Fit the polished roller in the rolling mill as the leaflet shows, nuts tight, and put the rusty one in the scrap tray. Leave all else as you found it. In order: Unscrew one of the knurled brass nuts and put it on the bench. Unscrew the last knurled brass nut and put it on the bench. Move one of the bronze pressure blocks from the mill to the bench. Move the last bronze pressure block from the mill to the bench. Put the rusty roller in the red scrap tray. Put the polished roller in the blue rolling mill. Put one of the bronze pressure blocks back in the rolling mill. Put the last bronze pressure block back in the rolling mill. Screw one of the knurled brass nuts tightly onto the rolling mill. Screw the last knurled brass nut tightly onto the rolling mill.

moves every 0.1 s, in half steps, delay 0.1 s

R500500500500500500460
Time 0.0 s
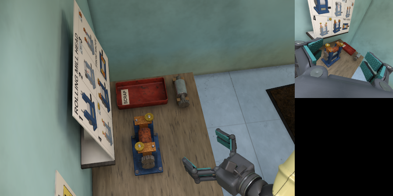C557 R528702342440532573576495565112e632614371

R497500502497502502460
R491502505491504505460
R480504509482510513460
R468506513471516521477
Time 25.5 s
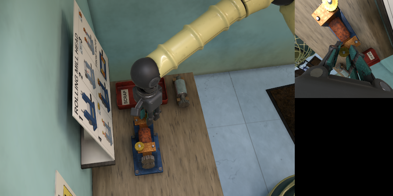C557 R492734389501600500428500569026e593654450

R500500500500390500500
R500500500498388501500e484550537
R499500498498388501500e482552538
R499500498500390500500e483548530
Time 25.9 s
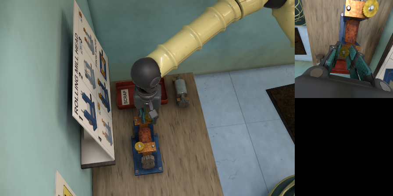C557 R492734389500600500400500496025e590663457

R499500498500392500500e482546526
R499500498500394500500e474572535
R499500498500394500500e472580536
R499500498499394498500
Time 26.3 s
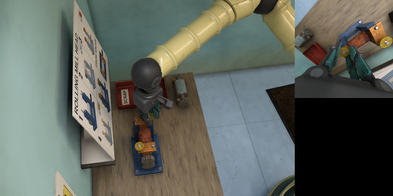C557 R492734389500600501434500425025e586675464

R499500498499394498500e488534511
R499500498500394500500
R499500498500394500500e491526509
R499500498500396500500
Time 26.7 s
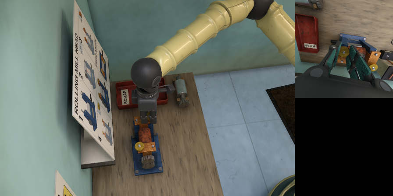C557 R492734389500600501507501400025e583683467

R499500498500396500500
R499500498500394500500e494522506
R499500498500394500500
R499500498500394500500
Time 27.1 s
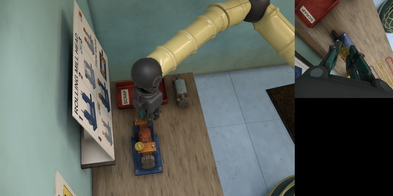C557 R492734389500600500576500435025e581688468

R499500498500394500500e490520503
R499500498500396500500
R499500498499396498500
R499500498499394498500e495516503
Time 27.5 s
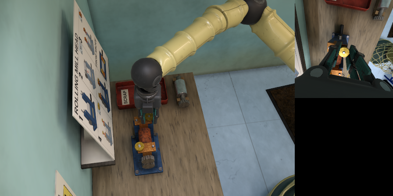C557 R492734389500600500600500508025e580691469

R499500498500394500500
R499500498500394500500
R499500498500396500500e495514503
R499500498500396500500
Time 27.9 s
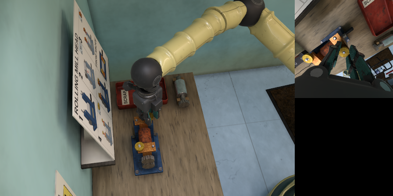C557 R492734389500600500564500577025e579694470

R499500498500404500500
R499500498500442500500
R499500498500480500500
hold
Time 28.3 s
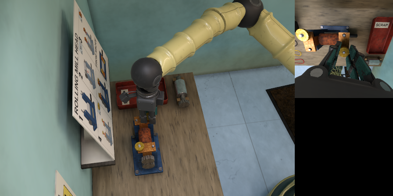C557 R492734389500600500515500599025e579696470

hold
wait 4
R499500498500502500515
R499500498500512500511
R499500498500548500500
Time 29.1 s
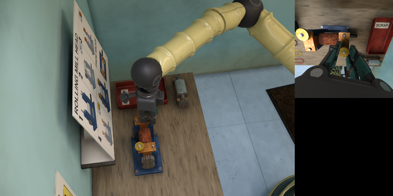C557 R492734389500600500516500599030e579696470

R500498500500584500500
R502496499500600500500e503490498
R502498499501602502500
R500500500501602502500
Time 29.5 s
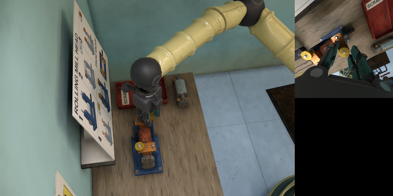C557 R492734389500600500571500571036e579694469

R502498499500602500500e503490498
R502498499500604500500
R502500499500604500500
R501498497500602500500e505486497
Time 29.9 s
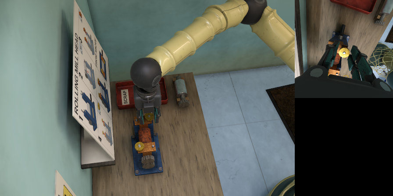C557 R492734389500600500600500500036e580691469

R501496497500602500500
R500500500500602500500
R502498499500602500500e505486497
R502498499500602500500
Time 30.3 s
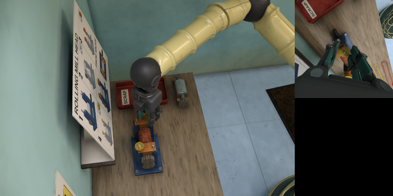C557 R492734389500600500571500429036e582687468

R502500499501604502500
R502498499501604502500e508480493
R502496499500602500500
R500498500500602500500e507478492
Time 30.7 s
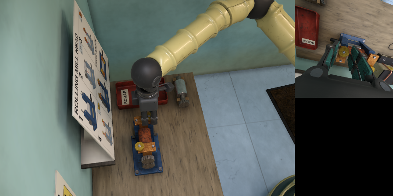C557 R492734389500600500500500400036e583683467

R501498497500602500500
R501500497500602500500e509476491
R502498499500602500500
R500498500500602500500e510472490
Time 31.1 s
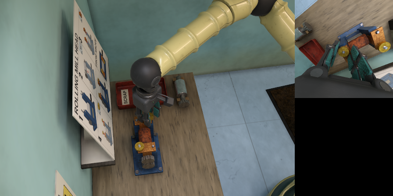C557 R492734388500600500429500429036e585678465

R502498499500606500500
R502498499500608500500e512466484
R502498499501608502500
R500498500501602502500e514464481
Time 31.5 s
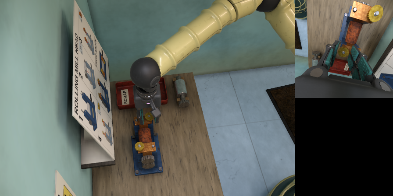C557 R492734389500600500400500502036e587670462

R502498499500582500500
R502500499500560500500e507480487
R500498500500548500500
R501498497500546500500e511470478
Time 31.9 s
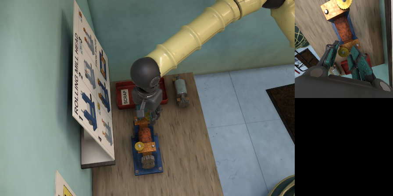C557 R492734389500600500418500557036e590664458

R501498497500538500479e519448460
R503498498500522500500e519446457
R502496499501488502500
R500496500501438502500
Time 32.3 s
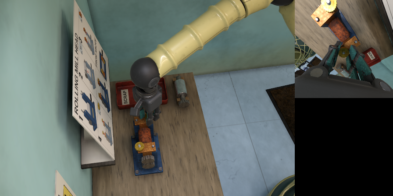C557 R492734388500600500432500573027e593655451

R500496500500402500500e487540535
R500496500500392500500e483550539
R500496500500390500500
R500496500500388500500e485548531
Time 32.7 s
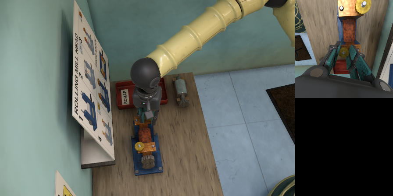C557 R492734388500600500401500512026e591661456

R500496500500390500500
R498496501500392500500e485544527
R498496501500394500500e480554530
R498494501500394500500e484550525
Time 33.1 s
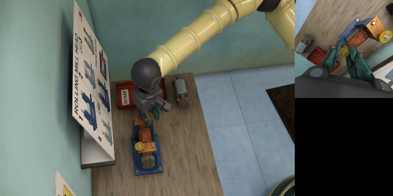C557 R492734388500600500424500435026e587670462

R498494501500394500500
R498494501500394500500e489532513
R498494501500394500500
R497494499500394500500
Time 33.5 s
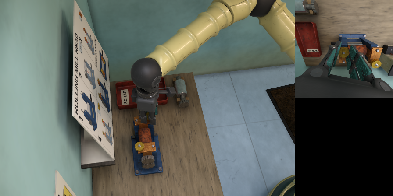C557 R492734389501600500493500400026e584679466

R497494499501394502500e491526508
R497494499498394501500
R497494499498394501500
R497494499499396503500e493522508
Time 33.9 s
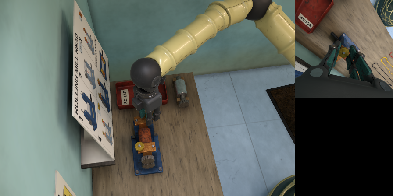C557 R492734389501600500566500425026e582684467

R497494499498396501500
R497494499498394501500
R497494499498394501500e494520506
R499494498498394501500
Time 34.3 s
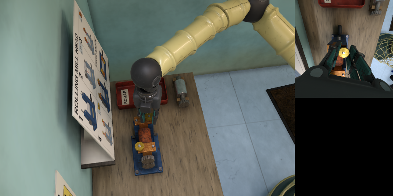C557 R492734389500600501600500495026e581688468

R499494498498394501500
R498492497500394500500e494516501
R498492497500394500500e492518502
R499494498500396500500e495514503
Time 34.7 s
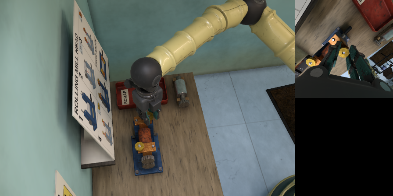C557 R492733389500600501574499568026e580692469

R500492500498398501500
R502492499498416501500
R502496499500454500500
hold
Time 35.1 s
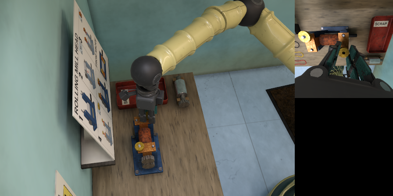C557 R492732389500600500516500599026e579694470

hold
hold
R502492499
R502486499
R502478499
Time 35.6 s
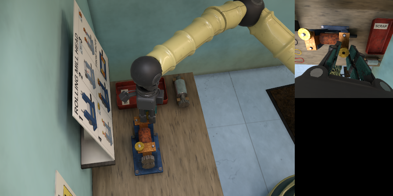C557 R492732389500600500513500599026e579694470

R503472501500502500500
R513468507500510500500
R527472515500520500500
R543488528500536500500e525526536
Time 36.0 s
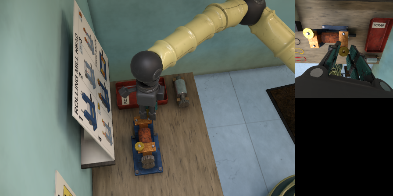C557 R493727389500600500517500599027e580692470

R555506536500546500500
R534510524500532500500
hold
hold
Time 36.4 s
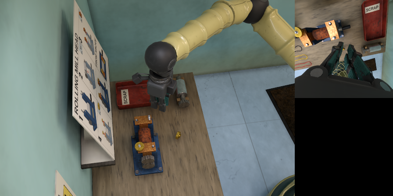C557 R502726396499600499542501591015e586698478

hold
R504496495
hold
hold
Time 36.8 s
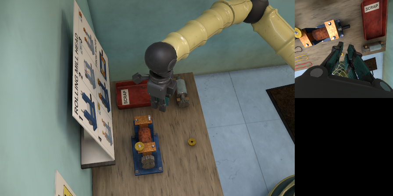C557 R502726395499600500542500591015e585698477

hold
R499498494500516500526
R497494486500536500500
R493492479500556500500
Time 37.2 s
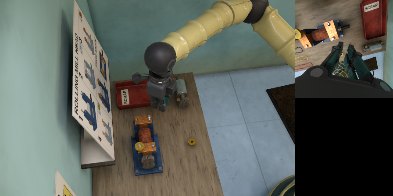C557 R501726395500600500547500588020e585697477

R491494475500570500500
R488494475500576500500e491476480
R487494477500578500500e490476478
R487496477500578500500e492472477
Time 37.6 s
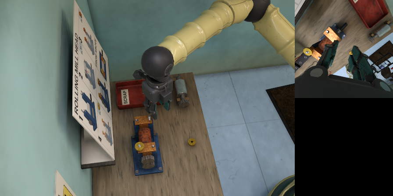C557 R499725390500600500583500555041e584692473

R488494475500578500500e492472477
R490492474500578500500
R488494475500578500500
R488494475500576500500
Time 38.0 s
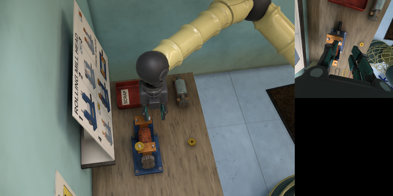C557 R496724385501600500600499499041e582685468

R488492475498576501500e497474479
R489492476498578501500e494478478
R489494476500578500500e495474475
R488496475500578500500e495470471
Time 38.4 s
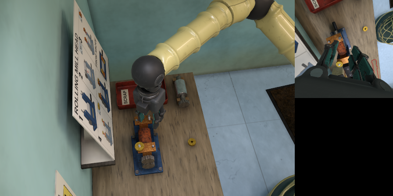C557 R493723380501600499582499443041e581679462

R488496475500578500500e498470471
R489494476500578500500e497470470
R488496475500578500500e497470470
R488498475500576500500e498470469
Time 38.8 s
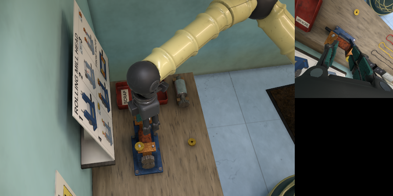C557 R491722375501600499536499407041e580672455

R488498475500576500500e499468466
R489498476500578500500e499468466
R489498476500578500500e499470466
R488498475500578500500e500470463
